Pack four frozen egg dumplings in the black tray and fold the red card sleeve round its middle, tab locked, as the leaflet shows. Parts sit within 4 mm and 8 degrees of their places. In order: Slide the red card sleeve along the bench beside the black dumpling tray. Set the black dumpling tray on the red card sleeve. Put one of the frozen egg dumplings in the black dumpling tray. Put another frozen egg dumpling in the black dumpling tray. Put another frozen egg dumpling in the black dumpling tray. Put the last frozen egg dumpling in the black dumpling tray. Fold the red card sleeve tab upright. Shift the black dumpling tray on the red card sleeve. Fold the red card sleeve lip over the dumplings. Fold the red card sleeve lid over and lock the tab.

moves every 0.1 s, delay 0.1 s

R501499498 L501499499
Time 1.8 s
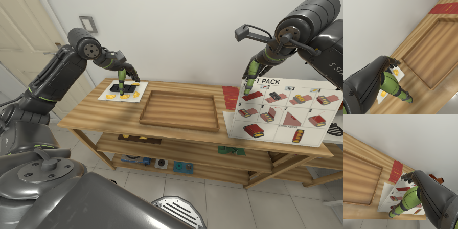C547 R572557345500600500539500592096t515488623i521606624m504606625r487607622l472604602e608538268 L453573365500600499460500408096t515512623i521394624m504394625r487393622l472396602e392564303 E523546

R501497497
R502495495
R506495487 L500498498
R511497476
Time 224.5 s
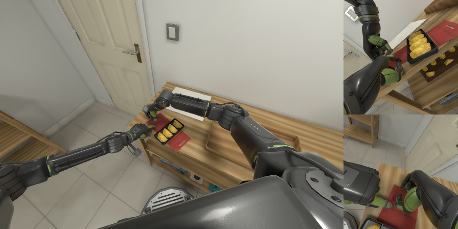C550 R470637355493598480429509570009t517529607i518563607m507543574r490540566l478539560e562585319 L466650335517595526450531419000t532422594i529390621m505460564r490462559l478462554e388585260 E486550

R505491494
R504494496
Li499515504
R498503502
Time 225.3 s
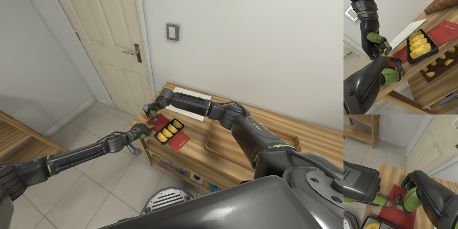C550 R469637355494598479429510570010t517529607i518565608m507543574r490540566l478539560e560585319 L466650335517595526450531419000t532422594i529391622m505460564r490462559l478462554e388585260 E486550

R498494511508500494500
R500494506506500496500
R501497502503500498500
hold
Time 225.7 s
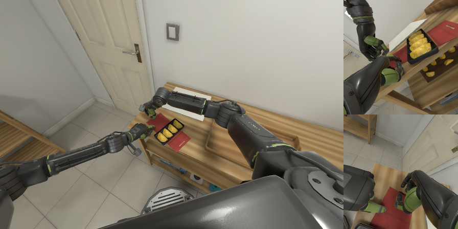C550 R469636359500599487429509570010t517529607i518565608m507543574r490540566l478539560e557583320 L466650335517595526450531419000t532422594i529391621m505460564r490462559l478462554e388585260 E486550

hold
R500499499 Li498515504
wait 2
R501500498
L498507497i498515505
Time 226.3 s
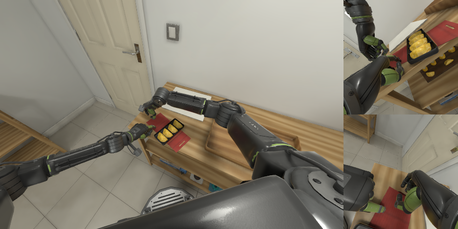C550 R468636359500599488429509570010t517529607i518565608m507543574r490540566l478539560e557583320 L466650335517595526450531419000t532422594i529391621m505460564r490462559l478462554e388585260 E486550

hold
L498508497i499514505
hold
R501496500t499489500i499512500 L499505497i499513504
R502490500t497483508i497521512 L499499497i498514504
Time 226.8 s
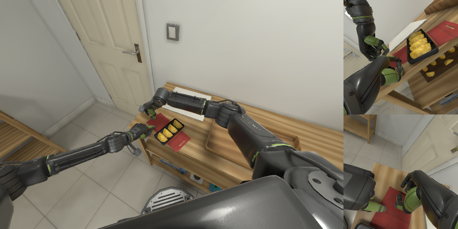C550 R469636359500599488429509570010t517529607i517565608m507543574r490540566l478539560e557583320 L466650335517595526450531419000t532422594i529391622m505460564r490462559l478462554e388585260 E486550

R505487501t498477516i497531518 L500495497497503503500i498514504
R508489501501500500500t498471516i499528514e508492503 L502492498497508503500i498514503
R511493500t500477509 L504493498497512502500i499507501
R514496499502500500500t500487502 L506494499498515502500i500502500
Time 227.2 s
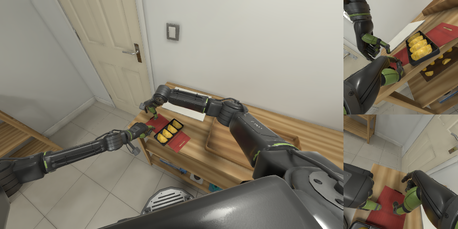C550 R471632359500599489429508570058t515499624i514601625m507543574r490540566l478539560e561580320 L467647334516596522443527423000t532422594i527402625m505460564r490462559l478462554e387577264 E486550

R517499498t500495499 L506496500499515502500
R518500498502500500500 L505496501499512501500i501495499
R517499497t500499500 L503497500499508501500i501491497
R517498495502499500500 Li501490497
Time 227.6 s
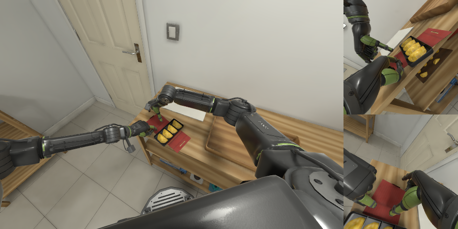C550 R478632359500600491429506571068t515490624i515603624m507543574r490540566l478539560e568581319 L468646334518597517428525435000t532422594i527400625m505460564r490462559l478462554e389566272 E486550

R518499493502499500500 Li501492497
R517499491502500500500
R517499490
R518499489501500500500
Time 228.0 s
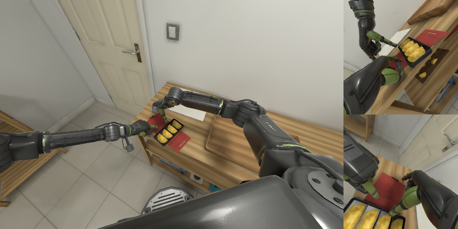C550 R485632356500600494429504570068t515490624i515603624m507543574r490540566l478539560e576581317 L468646334518597517427524436000t532422594i528391621m505460564r490462559l478462554e389565273 E486550

R519500487502499500500
R519500485
R518499484502500500500
R518499483502500500500
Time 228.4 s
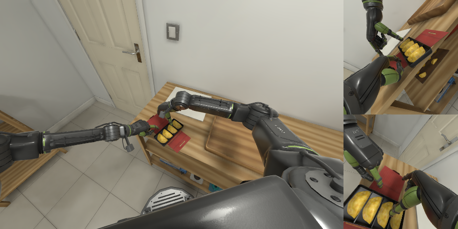C550 R493632351500600497429502570068t515490624i515603624m507543574r490540566l478539560e585582313 L468646334518597517427524436000t532422594i529391621m505460564r490462559l478462554e389565273 E486550

R519500482
R518499482501500500500
R514501484501500500500
R509503489
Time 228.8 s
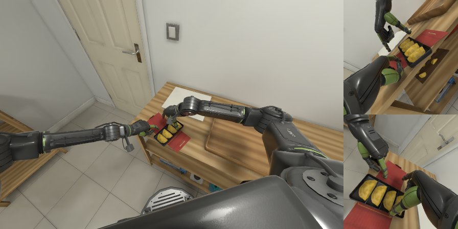C550 R501632344500600499429500570068t515490624i515603624m507543574r490540566l478539560e594581308 L468646334518597517427524436000t532422594i529391621m505460564r490462559l478462554e389565273 E486550

R505505493
R502506497e501498500
R500504499e499499501
R500501500e499500501
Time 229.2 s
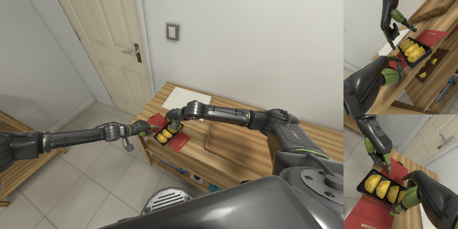C550 R503634342500600499429500570068t515490624i515603624m507543574r490540566l478539560e595581308 L468646334518597517427524436000t532422594i529391621m505460564r490462559l478462554e389565273 E486550

L500499499
hold
hold
L499502498500499499500
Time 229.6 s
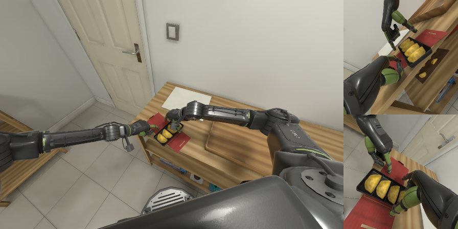C550 R503634342500600499429500570068t515490624i515603624m507543574r490540566l478539560e595581308 L468646334518597517427524436000t532422594i529391621m505460564r490462559l478462554e389565273 E486550

L498507496501496497500
L497510495502496497500
L498509496501498499500
L499506499
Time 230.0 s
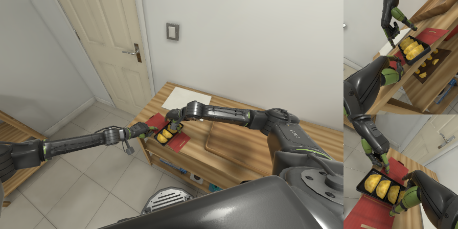C550 R503634342500600499429500570068t515490624i515603624m507543574r490540566l478539560e595581308 L468649333520596519431528433000t532422594i529389621m505460564r490462559l478462554e388572268 E486550

L500507499i500501501
L500507499
L500507499
Li500505502
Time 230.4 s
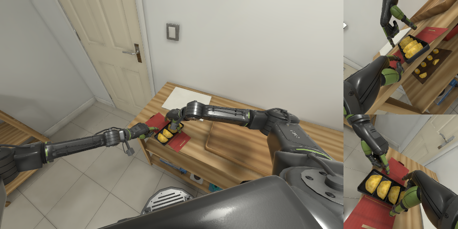C550 R503634342500600499429500570068t515490624i515603624m507543574r490540566l478539560e595581308 L468650334521596520431529434000t532422594i529385619m505460564r490462559l478462554e388574268 E486550

L500506499i500506503
Li499507503
Li499508503
hold
Li499509504
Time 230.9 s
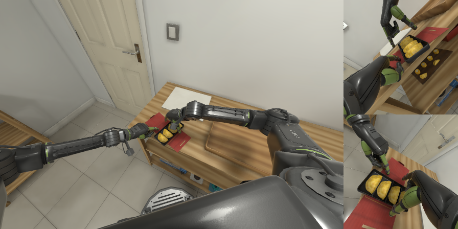C550 R502634343500600499429500570068t515490624i515603624m507543574r490540566l478539560e595581308 L468650334522595520431530434000t532422594i530386620m505460564r490462559l478462554e388575268 E486550

L500506498i498510504
R499503499501498500500 L500507498
R498510498501495500500 L500508498i498510504
R498514498500495500500 Li498511504
R499515499 Li499512504
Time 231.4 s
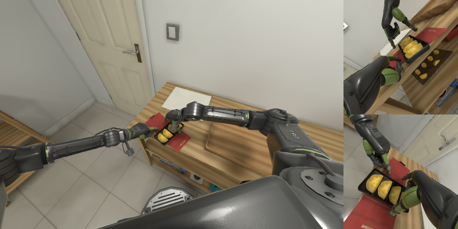C550 R502637342500600500426500567068t515490624i515603624m507543574r490540566l478539560e594583308 L468650334523595521431531434000t532422594i529386620m505460564r490462559l478462554e388575268 E486550

R500513500
R501510500 L499509498i499513504
R501506500 L499509498i498514504
Li498514505
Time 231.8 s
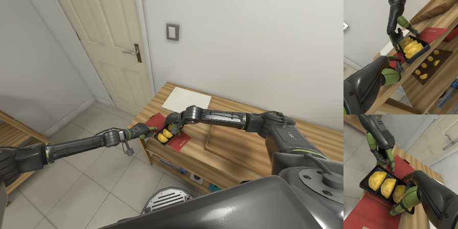C550 R502643342500600500425500566068t515490624i515603624m507543574r490540566l478539560e594585307 L468650334523595521431531434000t532422594i529387620m505460564r490462559l478462554e388575267 E486550

hold
Rt500507501i500492501 Li498515505
Rt500513501 Li498516505
Ri500493500
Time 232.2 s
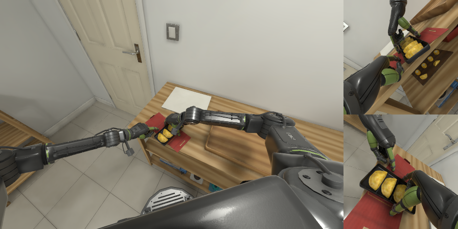C550 R502643342500600500425500566059t515496625i515597625m507543574r490540566l478539560e594585307 L468650334523595521431531434000t532422594i529388620m505460564r490462559l478462554e388575267 E486550

Rt500503500i500499500 Li498517505
Rt500497500i500494501m500500499r500500499l501500499
Rt500500501i500490502m500500497r500500497l501500497
Rt500503501i500492501 Li497517505
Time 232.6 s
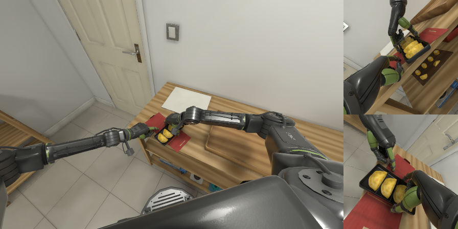C550 R502643342500600500425500566057t515496625i515593626m507543573r490540565l479539559e594585307 L468650334523595521431531434000t532422594i529388620m505460564r490462559l478462554e388575267 E486550

Rt500508501i500494501m500500497r500500497 Li497518505
Rm500500497r500500497l501501497
Rm500500497
Rt500506501i500493501m500500497r500500497 Li498518505
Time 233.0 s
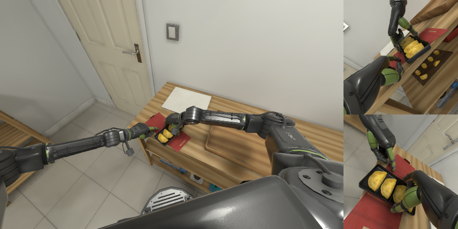C550 R502643342500600500425500566055t515498625i515594626m507543569r490540561l479540555e594585307 L468650334523595521431531434000t532422594i529389621m505460564r490462559l478462554e387575267 E486550

Rm500500497r500501497l500500498 Li498519505
hold
Rm500500497r500501497l500500498
R500500501
Li498519506
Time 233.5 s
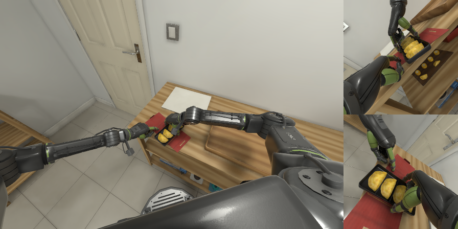C550 R502643342500600500425500566056t515498625i515593626m507543565r490541557l479540552e594585307 L468650334523595521431531434000t532422594i529389621m505460564r490462559l478462554e388575268 E486550

Rm500501498r500501499l500501499
Li498520506
Li498519505
R501499499m500501499r499502499l500501499 Li498518505
R501499497 L498510497
R500499496500501500500
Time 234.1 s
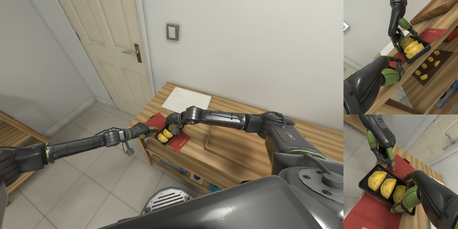C550 R502643342500600500425500566056t515498625i515593626m507545562r490543556l478541551e594585307 L468650335523595521432532434000t532422594i529390622m505460564r490462559l478462554e387575267 E486550

R500499496
R500499497 Li497518504
hold
hold
